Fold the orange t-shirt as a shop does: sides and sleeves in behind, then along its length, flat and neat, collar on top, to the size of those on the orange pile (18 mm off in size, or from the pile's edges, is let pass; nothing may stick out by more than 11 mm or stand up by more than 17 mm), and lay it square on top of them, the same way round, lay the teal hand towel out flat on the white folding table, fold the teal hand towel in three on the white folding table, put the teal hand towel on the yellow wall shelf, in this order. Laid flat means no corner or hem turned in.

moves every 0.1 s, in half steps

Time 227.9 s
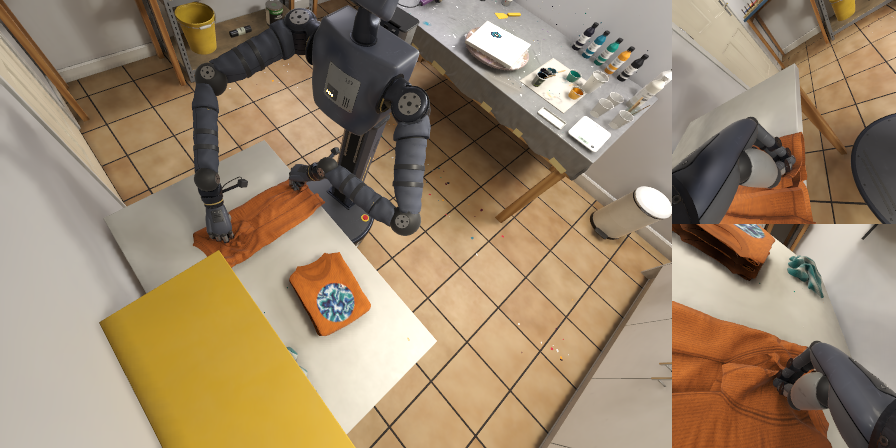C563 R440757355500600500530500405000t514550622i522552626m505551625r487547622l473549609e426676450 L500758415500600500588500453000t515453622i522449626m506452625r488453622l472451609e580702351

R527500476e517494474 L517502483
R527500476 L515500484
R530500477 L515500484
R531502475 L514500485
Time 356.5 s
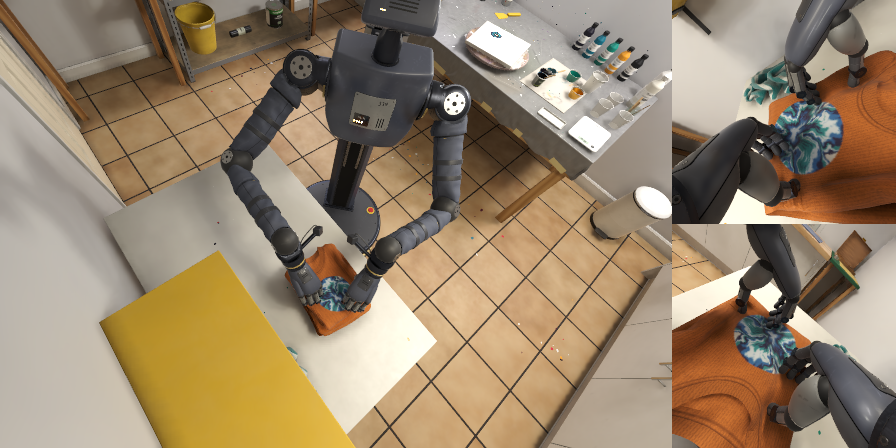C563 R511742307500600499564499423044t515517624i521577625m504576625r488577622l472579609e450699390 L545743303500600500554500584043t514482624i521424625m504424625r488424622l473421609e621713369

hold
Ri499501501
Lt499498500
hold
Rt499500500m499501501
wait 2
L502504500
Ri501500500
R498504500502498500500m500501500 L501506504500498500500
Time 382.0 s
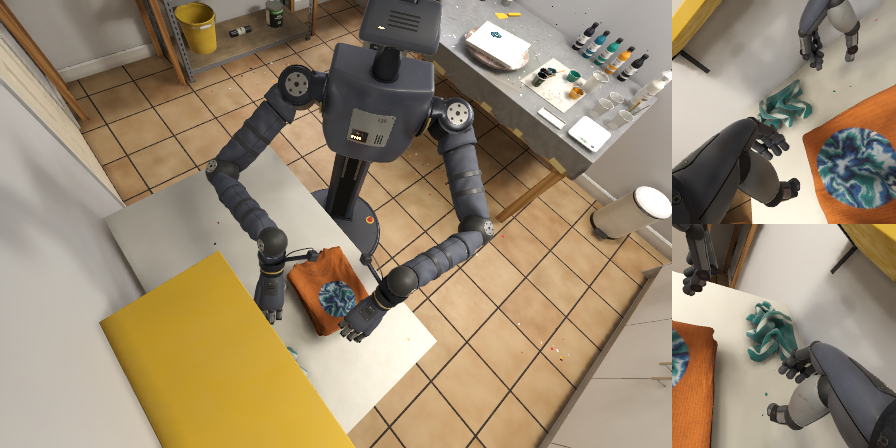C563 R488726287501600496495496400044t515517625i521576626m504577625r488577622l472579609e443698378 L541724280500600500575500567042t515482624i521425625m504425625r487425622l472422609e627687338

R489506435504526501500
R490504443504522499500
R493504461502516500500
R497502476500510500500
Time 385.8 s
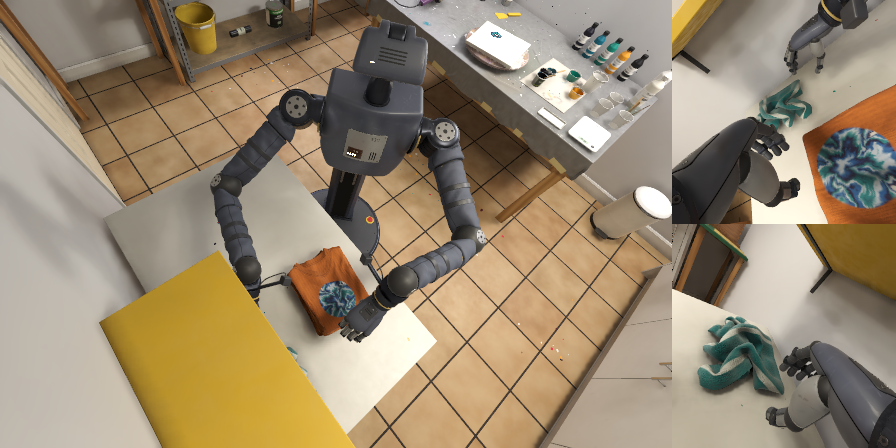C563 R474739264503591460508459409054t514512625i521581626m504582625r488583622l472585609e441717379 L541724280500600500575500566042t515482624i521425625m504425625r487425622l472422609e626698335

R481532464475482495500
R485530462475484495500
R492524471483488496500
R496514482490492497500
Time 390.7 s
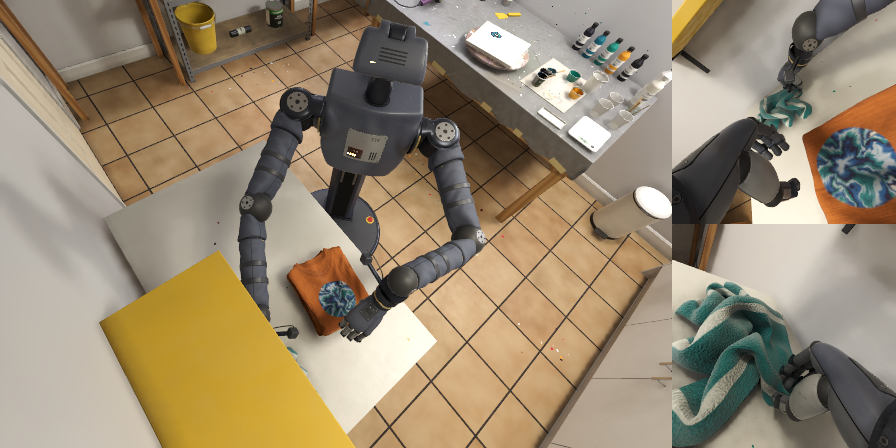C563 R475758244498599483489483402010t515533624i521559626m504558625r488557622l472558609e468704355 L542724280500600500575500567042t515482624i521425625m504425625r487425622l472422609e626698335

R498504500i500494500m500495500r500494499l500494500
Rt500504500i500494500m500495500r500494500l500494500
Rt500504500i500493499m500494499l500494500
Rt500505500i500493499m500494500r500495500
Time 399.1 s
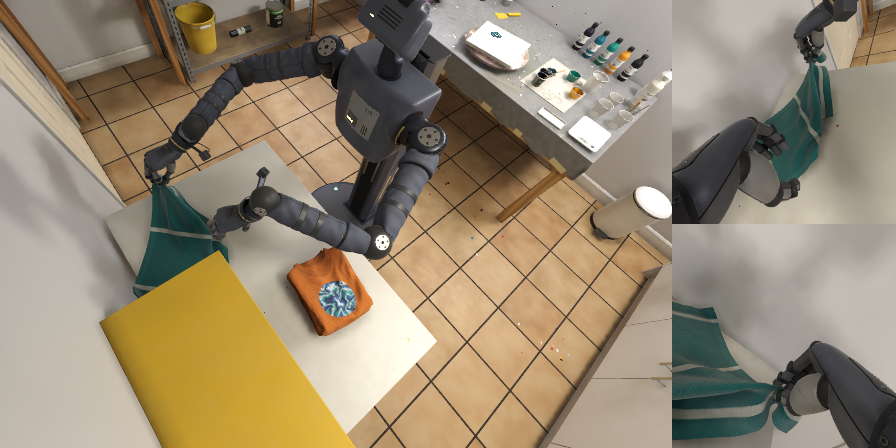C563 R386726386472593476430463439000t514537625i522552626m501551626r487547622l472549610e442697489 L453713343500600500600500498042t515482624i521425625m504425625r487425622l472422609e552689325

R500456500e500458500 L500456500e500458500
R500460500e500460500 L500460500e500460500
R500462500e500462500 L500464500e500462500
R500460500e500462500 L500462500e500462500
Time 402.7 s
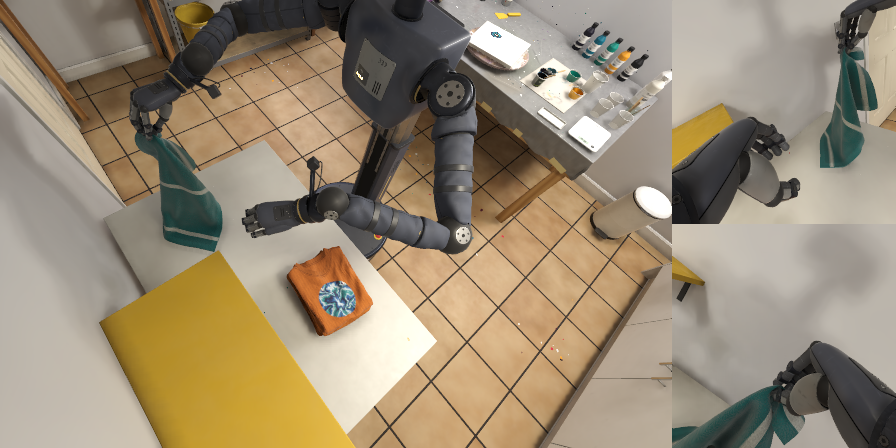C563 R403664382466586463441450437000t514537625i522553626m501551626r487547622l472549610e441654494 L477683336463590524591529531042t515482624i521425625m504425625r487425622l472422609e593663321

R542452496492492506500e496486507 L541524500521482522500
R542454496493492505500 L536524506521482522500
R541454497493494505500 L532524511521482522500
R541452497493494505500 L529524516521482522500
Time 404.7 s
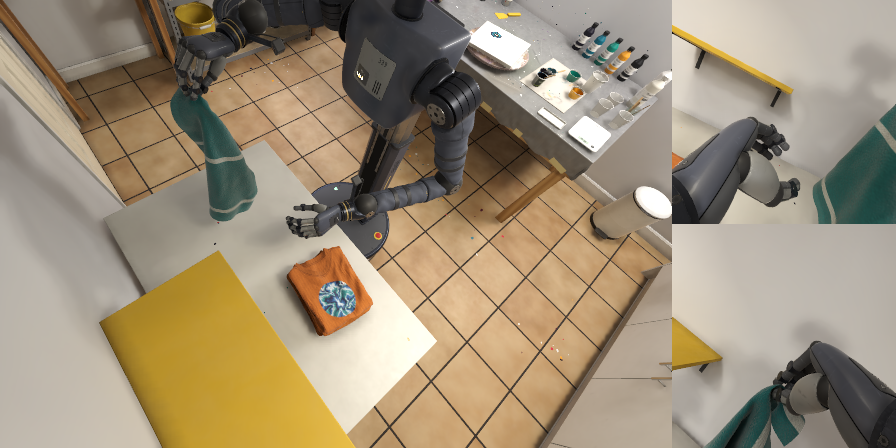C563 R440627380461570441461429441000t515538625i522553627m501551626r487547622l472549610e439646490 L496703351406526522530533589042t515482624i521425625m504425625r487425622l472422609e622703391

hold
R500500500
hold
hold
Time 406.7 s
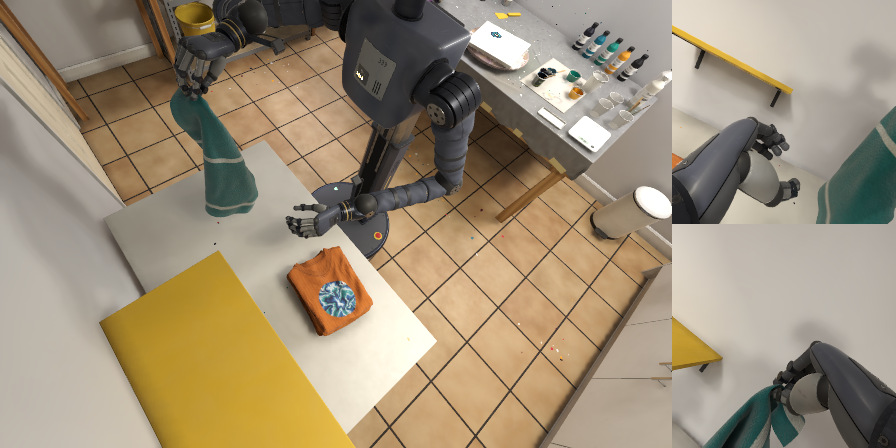C563 R440627380461570441461429441000t515538625i522553627m501551626r487547622l472549610e438646490 L496703351406526522530533589042t515482624i521425625m504425625r487425622l472422609e622703391

hold
hold
hold
hold
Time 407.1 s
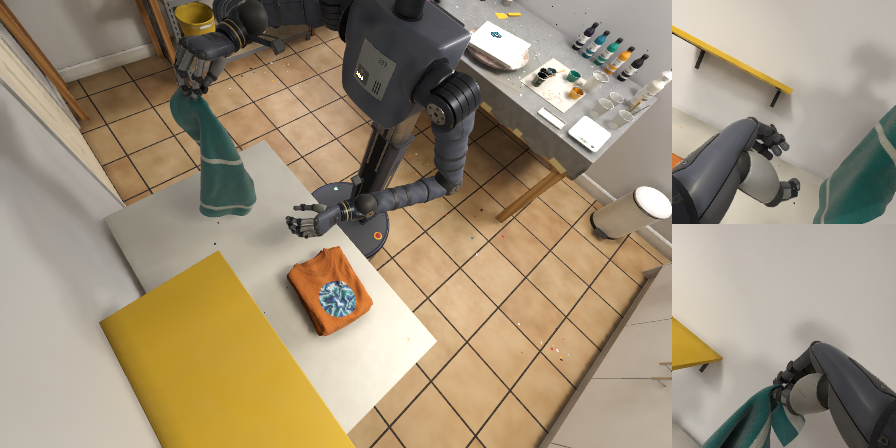C563 R440627380461570441461429441000t515538625i522553627m501551626r487547622l472549610e439646490 L496703351406526522530533589042t515482624i521425625m504425625r487425622l472422609e622703391

hold
hold
hold
hold
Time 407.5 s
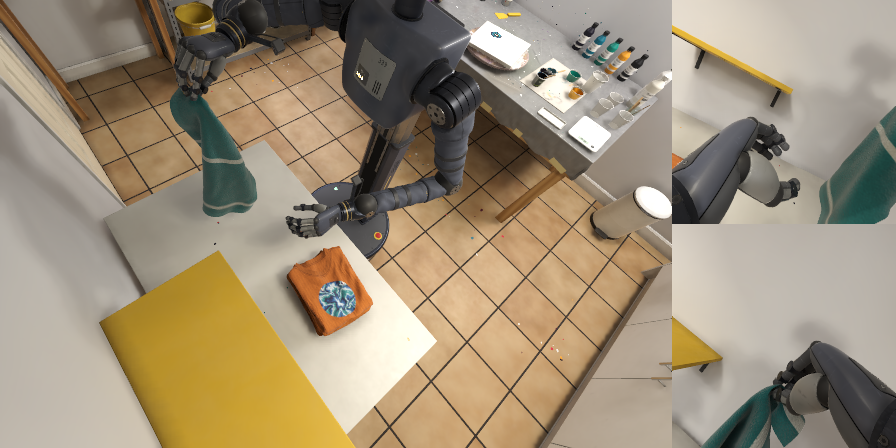C563 R440627380461570441461429441000t515538625i522553627m501551626r487547622l472549610e439646490 L496703351406526522530533589042t515482624i521425625m504425625r487425622l472422609e622703391

hold
hold
hold
hold
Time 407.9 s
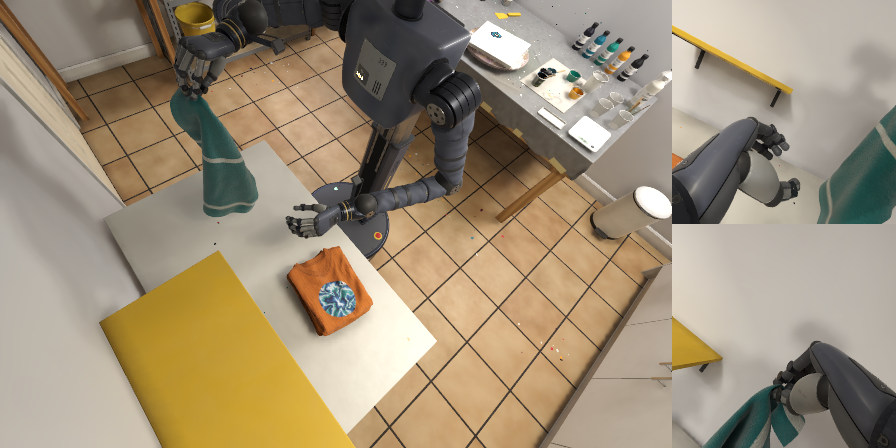C563 R440627380461570441461429441000t515538625i522553627m501551626r487547622l472549610e439646490 L496703351406526522530533589042t515482624i521425625m504425625r487425622l472422609e622703391

hold
hold
hold
hold
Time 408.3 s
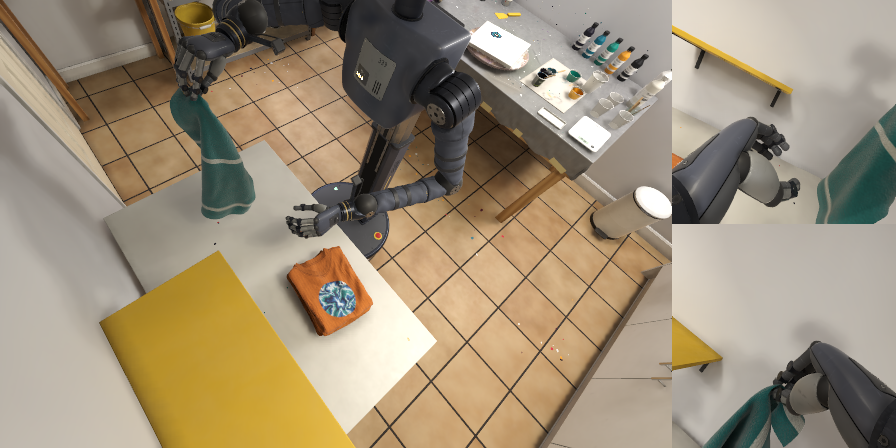C563 R440627380461570441461429441000t515538625i522553627m501551626r487547622l472549610e439646490 L496703351406526522530533589042t515482624i521425625m504425625r487425622l472422609e622703391

hold
hold
hold
hold
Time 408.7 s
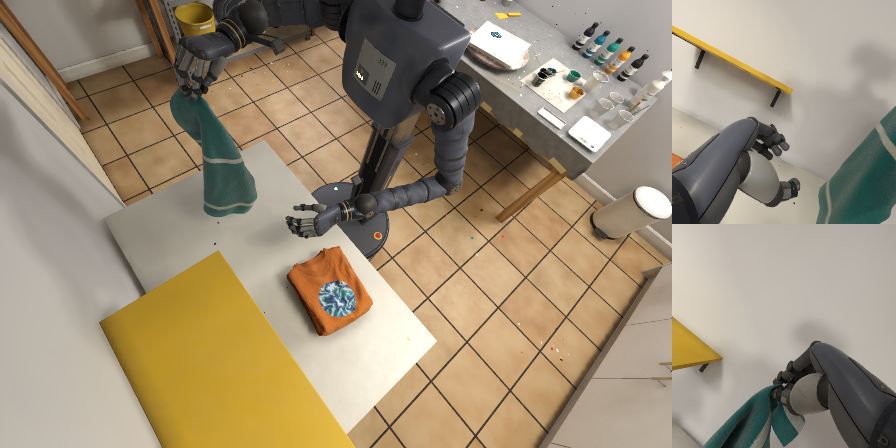C563 R440627380461570441461429441000t515538625i522553627m501551626r487547622l472549610e439646490 L496703351406526522530533589042t515482624i521425625m504425625r487425622l472422609e622703391

hold
hold
hold
hold
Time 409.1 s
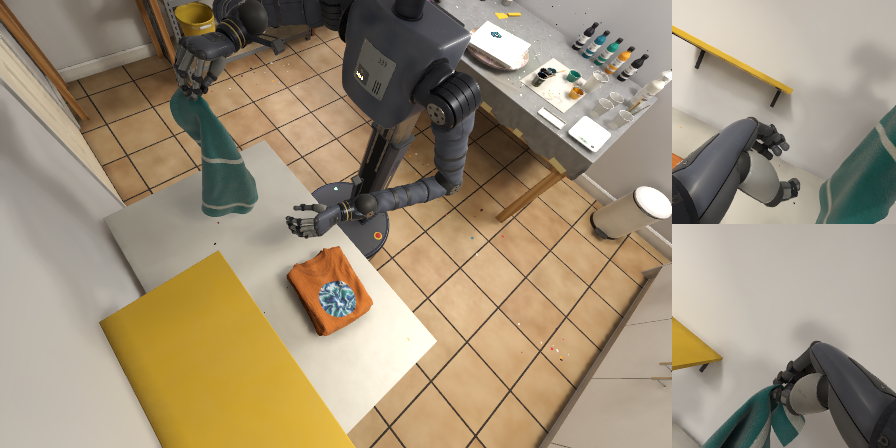C563 R440627380461570441461429441000t515538625i522553627m501551626r487547622l472549610e439646490 L496703351406526522530533589042t515482624i521425625m504425625r487425622l472422609e622703391

hold
hold
hold
hold
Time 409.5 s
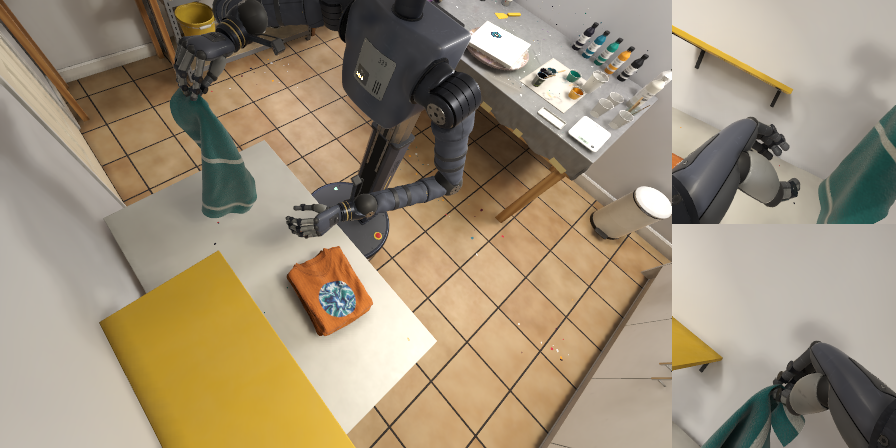C563 R440627380461570441461429441000t515538625i522553627m501551626r487547622l472549610e439646490 L496703351406526522530533589042t515482624i521425625m504425625r487425622l472422609e622703391

Le502498494
hold
Le503498490
hold
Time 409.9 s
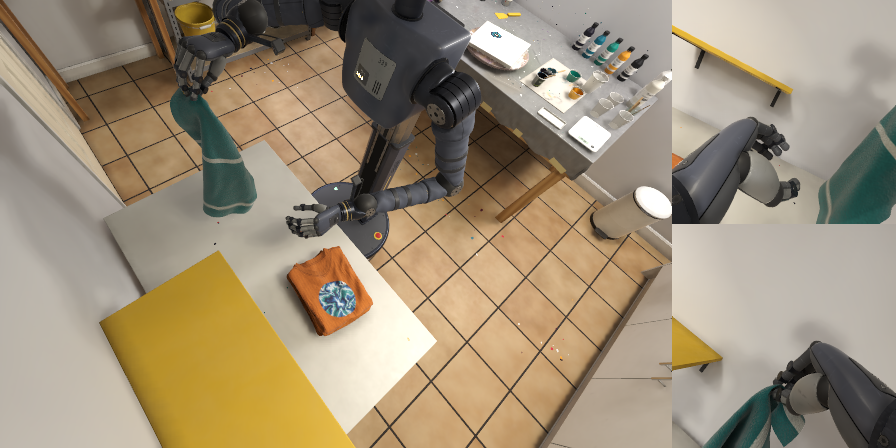C563 R440627380461570441461429441000t515538625i522553627m501551626r487547622l472549610e439646490 L496703351406526522530533589042t515482624i521425625m504425625r487425622l472422609e623702389

Le505496488
Le506496487
Le506496487
Le506496487
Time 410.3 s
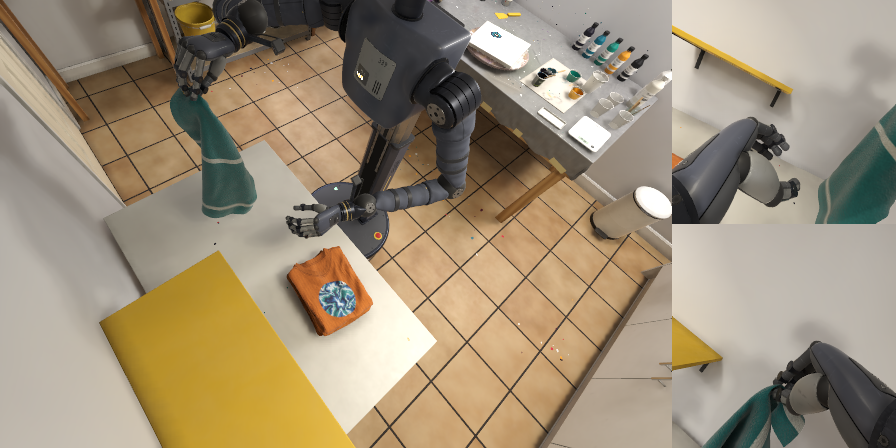C563 R440627380461570441461429441000t515538625i522553627m501551626r487547622l472549610e439646490 L496703351406526522530533589042t515482624i521425625m504425625r487425622l472422609e624702387

Le505496484
Le506494479
Le507492475
Le508490468
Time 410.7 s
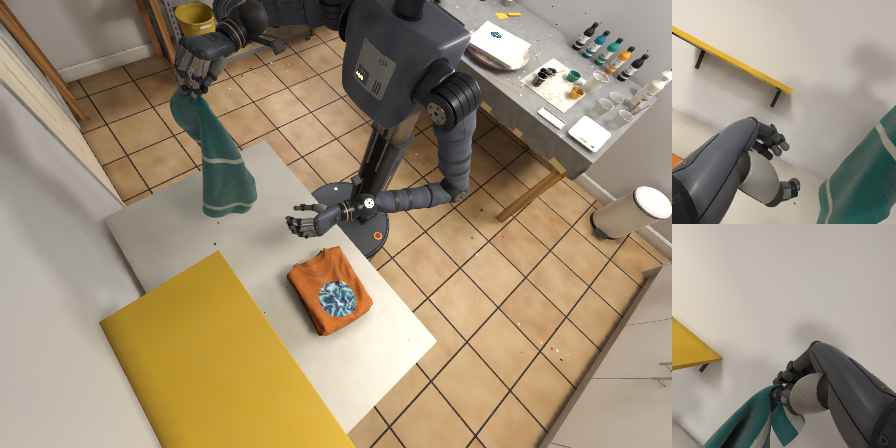C563 R440627380461570441461429441000t515538625i522553627m501551626r487547622l472549610e439646490 L496703351406526522530533589042t515482624i521425625m504425625r487425622l472422609e625700383

Le509486458
Le510480444
R500500500501502498500 L502498501e507480447
R500500497501504498500 L500496503502498501500e505488465
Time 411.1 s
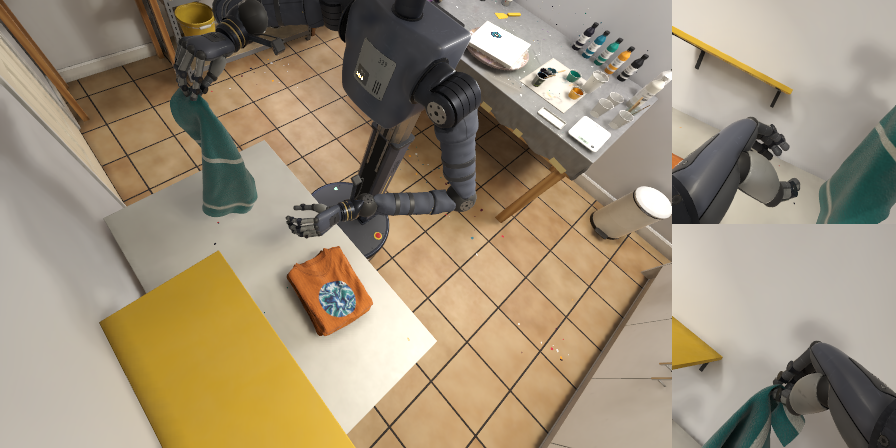C563 R440627380461571441460430441000t515538625i522553627m501551626r487547622l472549610e438646489 L496703351406526522530533589042t515482624i521425625m504425625r487425622l472422609e627697372

R501500493501508498500 L498494506503496503500e499496486
R499502492503514497500 L498490509503494503500e497500497
R499502489504518495500 L498486512502492501500e496504505
R499502486505522494500 L497484513503492503500
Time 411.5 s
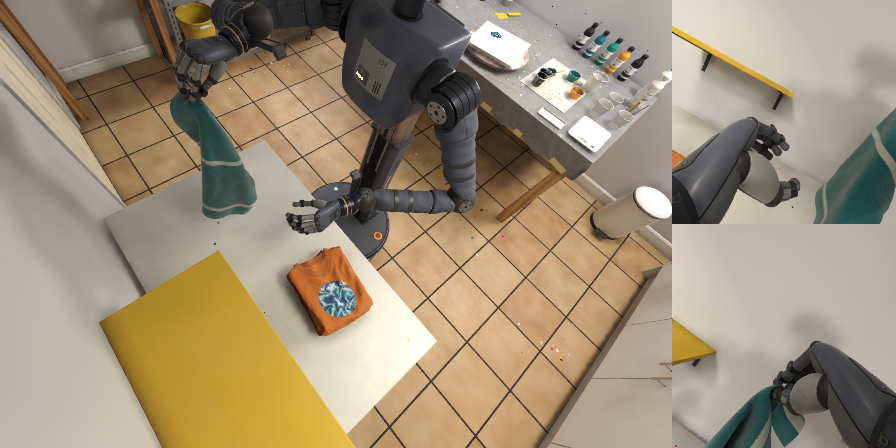C563 R440628378457573447452432445000t515538625i522553627m501551626r487547622l472549610e438646483 L495700353405524518525532591042t515482624i521425625m504425625r487425622l472422609e626696371

R498502483507522495500 L496482515505490504500
R498502483507522495500 L494482513506490502500
R499504486505524494500 L494482513503490503500
R500504484504524495500 L493484515503490503500
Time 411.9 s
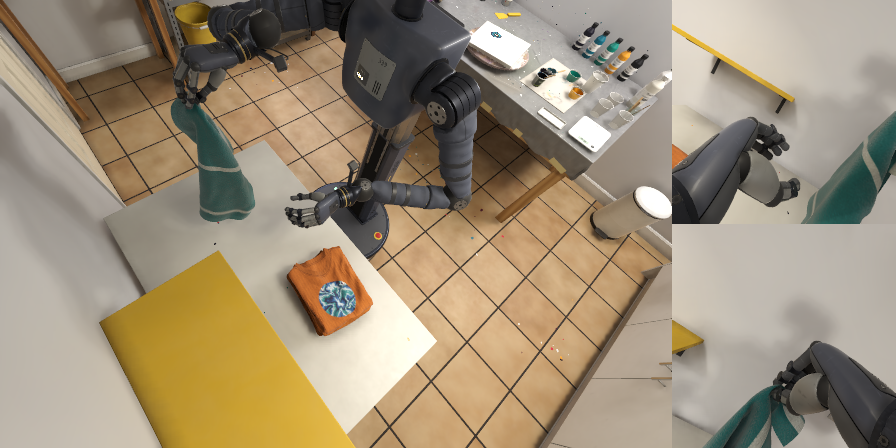C563 R439629375452577458440437451000t515538625i522553626m501551626r487547622l472549610e439644470 L494697356403521511517529594042t515482624i521425625m504425625r487425622l472422609e624699374

R500502484505524494500 L495484516503490503500
R500502484505524494500e510478446 L493482515505490504500
R500504484505522494500 L491484514505490504500
R501502486507522495500 L491484514503492503500
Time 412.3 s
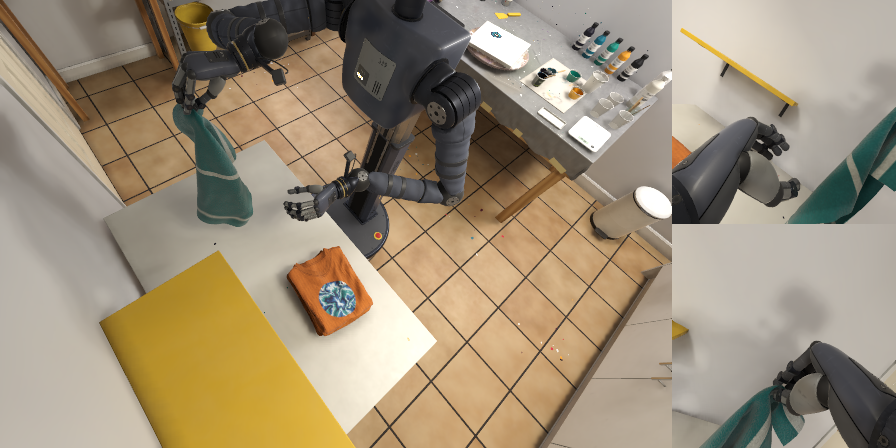C563 R439630372450581470429441460000t514538625i522553626m501551626r487547622l472549610e441641459 L492693359402519504509527596042t515482624i521425625m504425625r487425622l472422609e621702380

R501502486505524494500 L491482514503492503500
R500502484504524493500 L490484515503490505500
R500504484504522493500 L489486514503490505500e476512529
R503504484504522493500e510458469 L489486514503490503500e476510527
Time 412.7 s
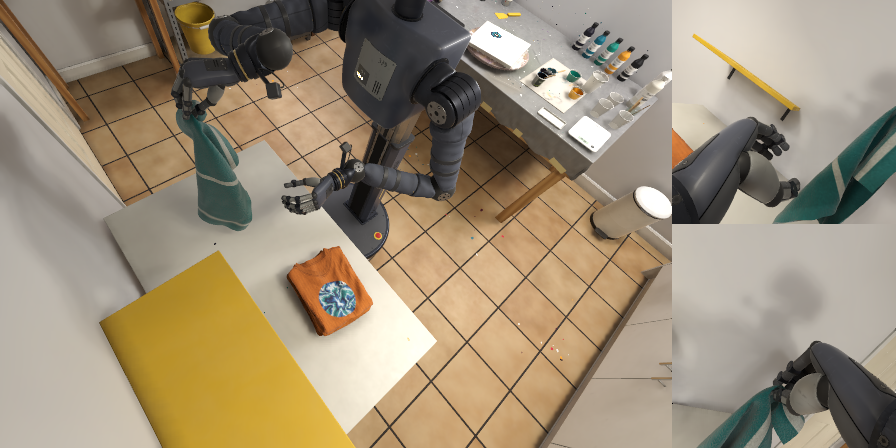C563 R439631369450585482420447472000t514538625i522553626m501551626r487547622l472549610e445638448 L490689361401516498502524597042t515482624i521425625m504425625r487425622l472422609e616705386

R503504484501522493500e503410484 L487486515503490503500e473510530
R501502486501522493500e503392490 L489486517502490504500e472512534
R499500489502524491500e513404487 L487486515503488505500e472510528
R500502487500524490500t506541478i496474487m504486493e521422481 L487486515503490505500e469508519
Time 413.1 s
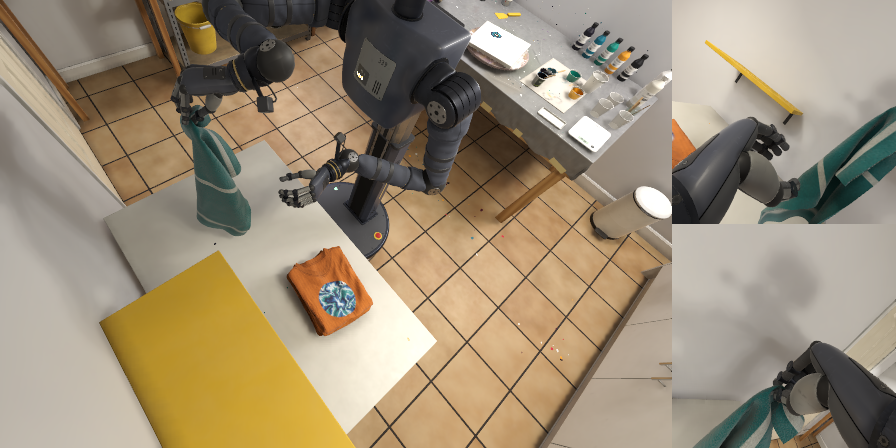C563 R439631366452587491414451486000t514538625i522553626m501551626r487547622l472549610e446618445 L487686365401513490493522597042t515482624i521425625m504425625r487425622l472422609e610707393

R501502486500522490500e525436476 L486484514502490504500e471506513
R503502484502522491500i496474487e529446474 L486486514503490503500e470508512
R503502484502522491500e531454471 L486488517505490504500e467506512
R503502487500522490500m502485492e531464471 L485488519503490505500e467506509
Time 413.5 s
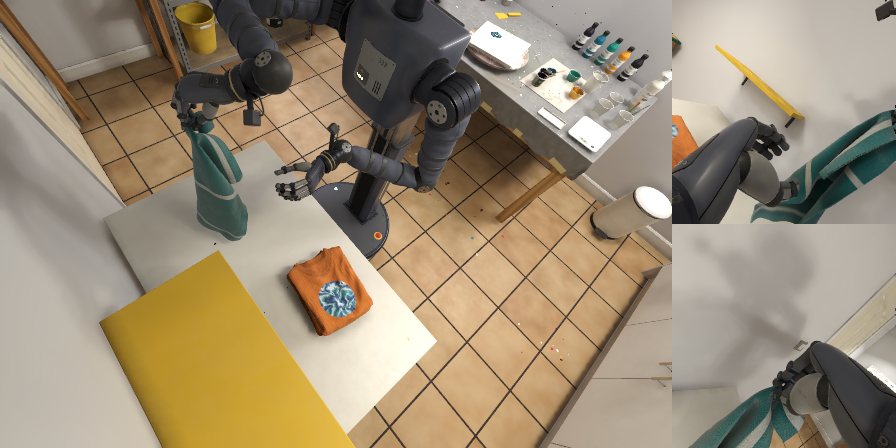C563 R440632363457590499410457501000t514537625i522552626m503552627r487547622l472549610e452606439 L484683368402511483485519597042t515482624i521425625m504425625r487425622l472422609e604708396

R502502488500520490500e530470473 L486486517502490504500e468504507
R502502488501518493500e529476474 L486488514503492503500e471504504
R502502491501514496500e524484481 L490492510502494501500e478504505
R502500494500510497500e516492487 L495496506502496501500e485502506
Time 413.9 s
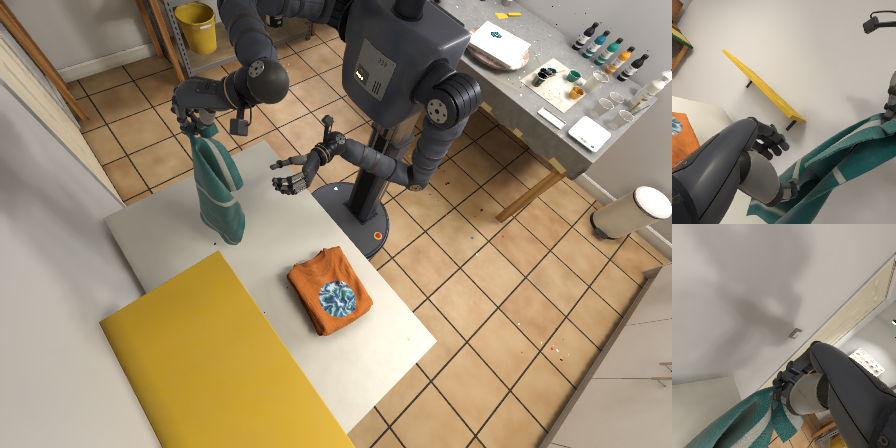C563 R440633361462592504408462512000t514537625i522552626m505552627r487547622l472549610e458601433 L482681370403509477479518596042t515482624i521425625m504425625r487425622l472422609e597709397

L497496503
L499498502
hold
hold
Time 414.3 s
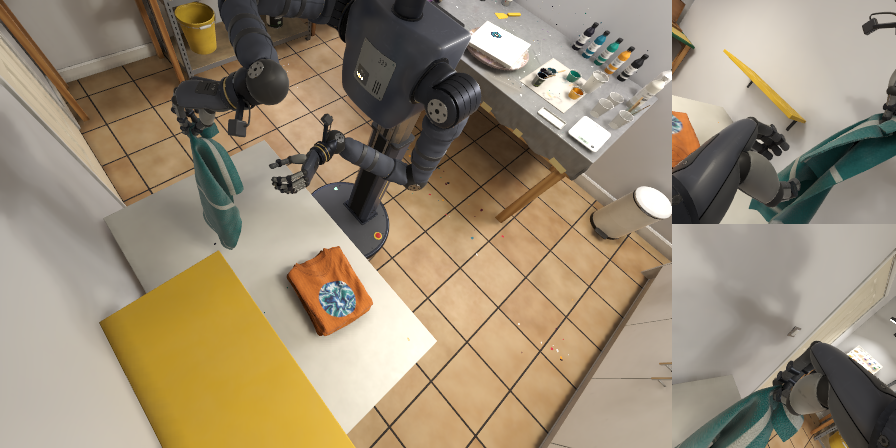C563 R440633361462593505408462513000t514537625i522552626m505552627r487547622l472549610e459600433 L481681371403509477478517596042t515482624i521425625m504425625r487425622l472422609e596709398

R500500500501500498500
hold
hold
hold
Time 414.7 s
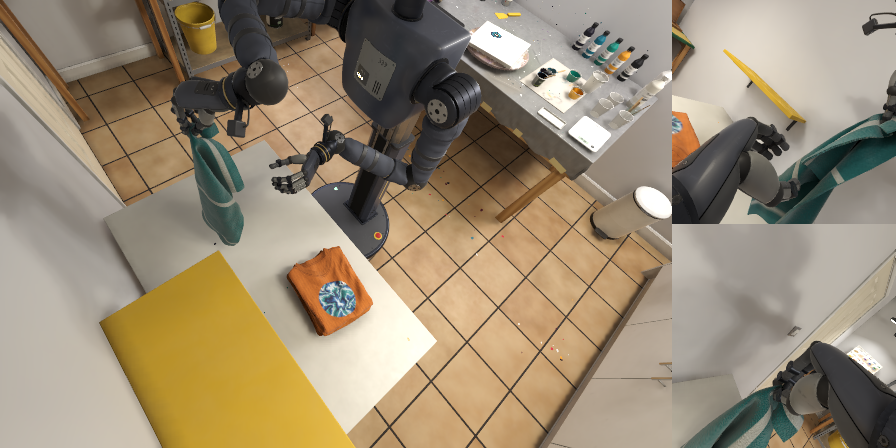C563 R440633361463593506408463513000t514537625i522552626m505552627r487547622l472549610e459600432 L481681370403509477479517596042t515482624i521425625m504425625r487425622l472422609e597709398

hold
hold
hold
hold
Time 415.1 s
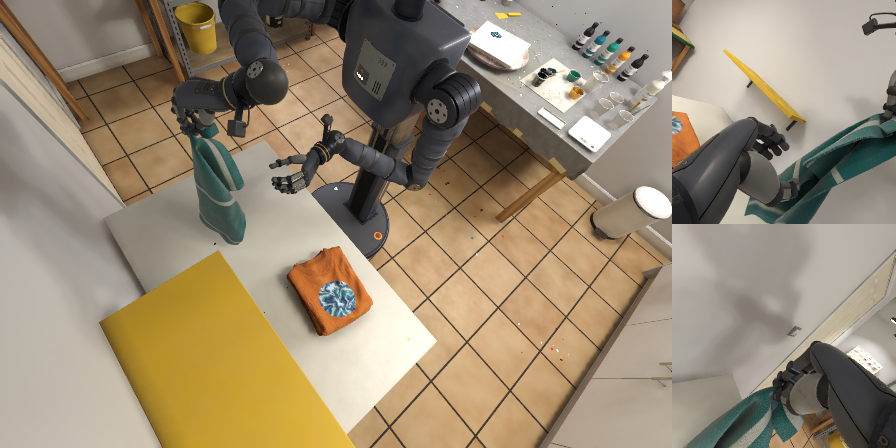C563 R440633361463593506408463513000t514537625i522552626m505552627r487547622l472549610e459600432 L481681370403509477479517596042t515482624i521425625m504425625r487425622l472422609e597709398

hold
hold
hold
hold
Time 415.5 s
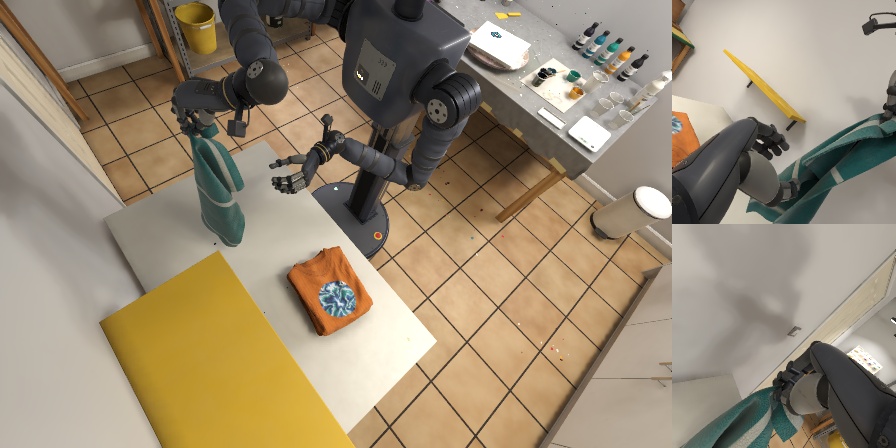C563 R440633361463593506408463513000t514537625i522552626m505552627r487547622l472549610e459600432 L481681370403509477479517596042t515482624i521425625m504425625r487425622l472422609e597709398

hold
hold
hold
hold
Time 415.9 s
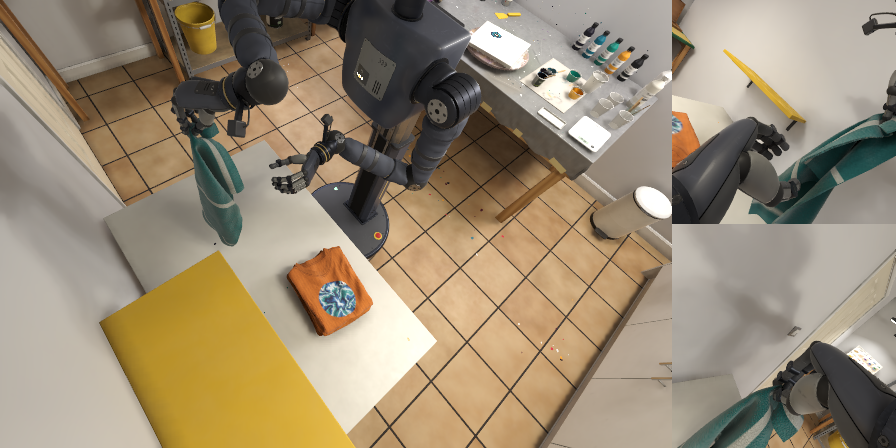C563 R440633361463593506408463513000t514537625i522552626m505552627r487547622l472549610e459600432 L481681370403509477479517596042t515482624i521425625m504425625r487425622l472422609e597709398

hold
hold
hold
hold
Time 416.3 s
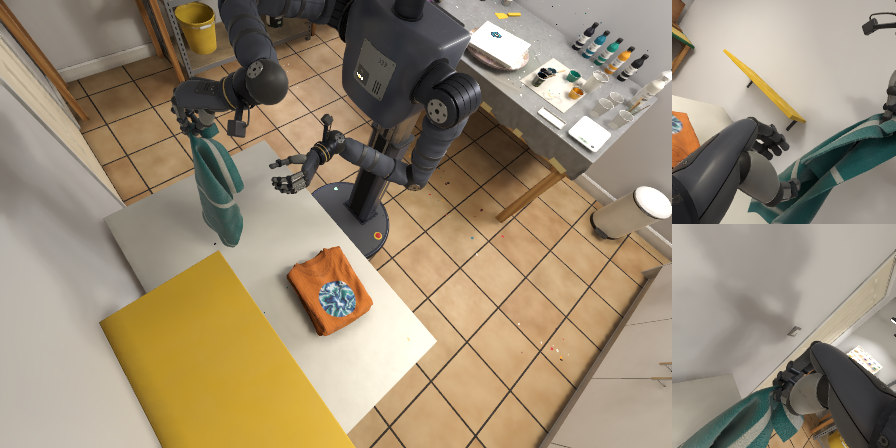C563 R440633361463593506408463513000t514537625i522552626m505552627r487547622l472549610e459600432 L481681370403509477479517596042t515482624i521425625m504425625r487425622l472422609e597709398

hold
hold
hold
hold
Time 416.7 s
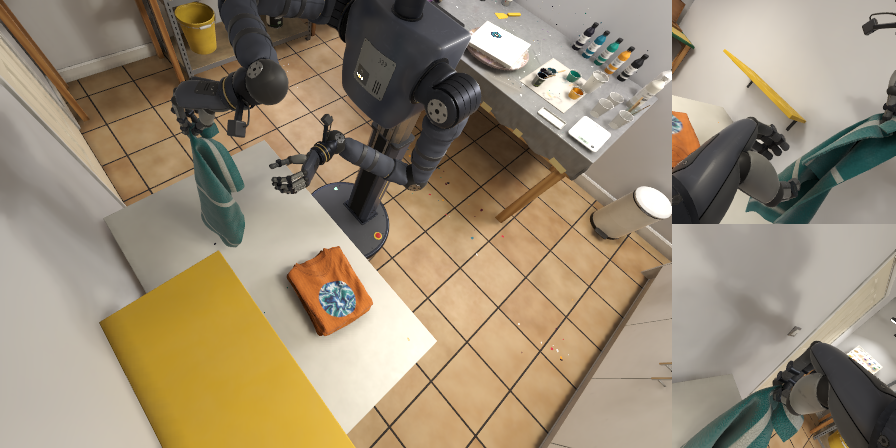C563 R440633361463593506408463513000t514537625i522552626m505552627r487547622l472549610e459600432 L481681370403509477479517596042t515482624i521425625m504425625r487425622l472422609e597709398

hold
hold
hold
hold
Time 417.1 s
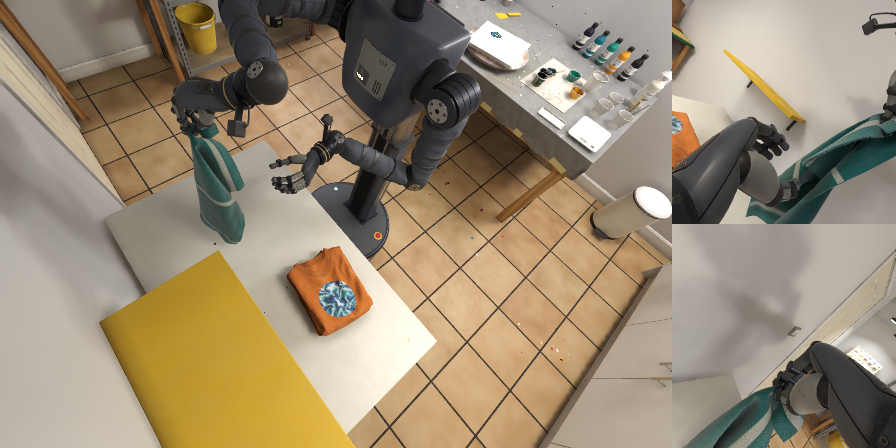C563 R440633361463593506408463513000t514537625i522552626m505552627r487547622l472549610e459600432 L481681370403509477479517596042t515482624i521425625m504425625r487425622l472422609e597709398

hold
hold
hold
hold
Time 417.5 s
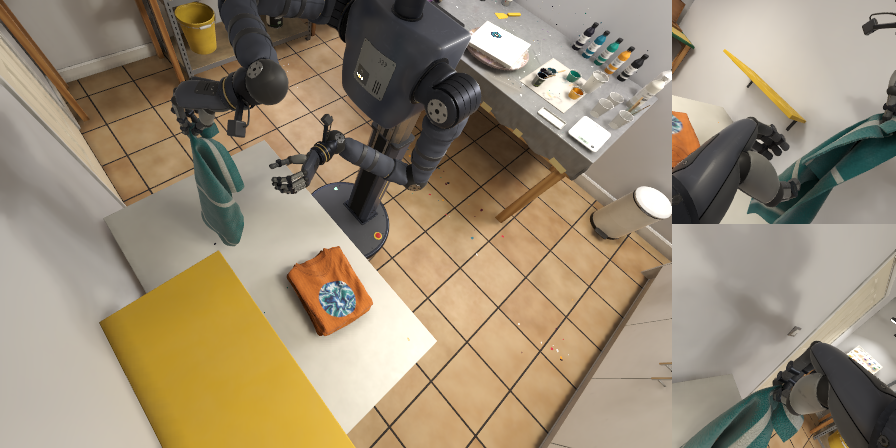C563 R440633361463593506408463513000t514537625i522552626m505552627r487547622l472549610e459600432 L481681370403509477479517596042t515482624i521425625m504425625r487425622l472422609e597709398

hold
hold
hold
hold
L497500497499498502500t500497500i500502500m500504500r500503500l500503500
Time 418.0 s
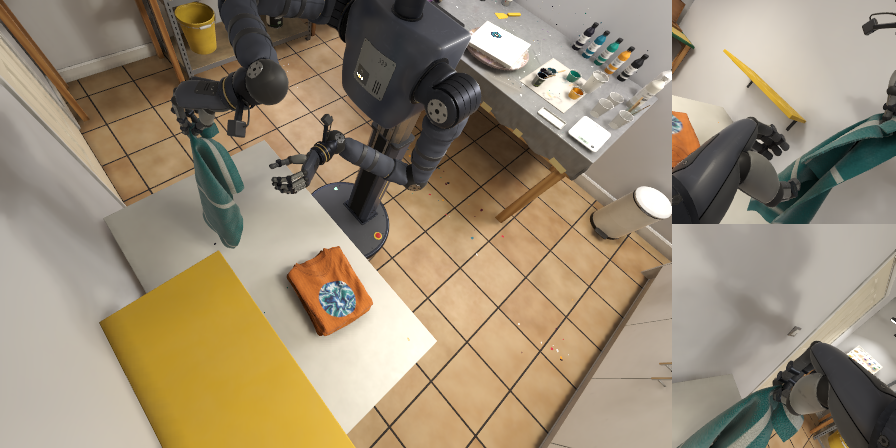C563 R440633361463593506408463513000t514537625i522552626m505552627r487547622l472549610e459600432 L481681370403509477479517596042t515482624i521425625m504425625r487425622l472422609e597709398

L491498495497496503500t500496500i500504500r500504500l500504500
L485498490496496505500t500499500i500499500m500501500
L477498487498494506500t501490498i500504499m500502499
L470496483496492507500t500499500i500502500m500501500e460500480
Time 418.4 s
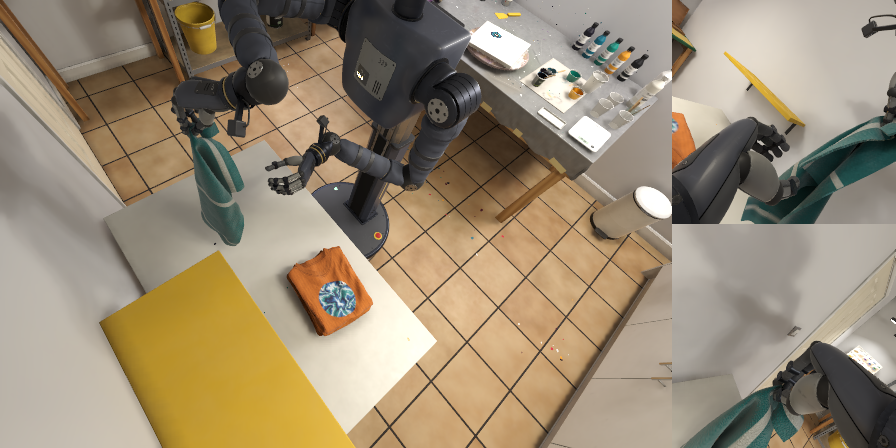C563 R440633361463593506408463513000t514537625i522552626m505552627r487547622l472549610e459600432 L479681369404506474475518595037t515479624i521427625m504428625r488428622l472426609e592710397

L467496481495490509500t501493499i500504500m500503499e454500465
L465498479494490508500t500503501i500500501m500500501e453498472
L464498481494490508500
L464496484496492507500m500499500
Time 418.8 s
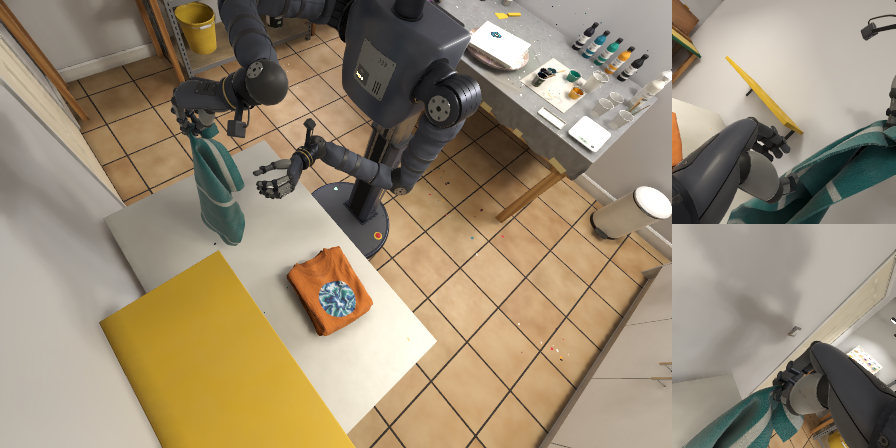C563 R440633361463593506408463513000t514537625i522552626m505552627r487547622l472549610e459600432 L472680364406499467467520592030t515475624i521430625m504429625r488428622l472426609e582709392

L464498484498494506500
L464498484497496503500
L464498484e462492477
L467498486e465490464
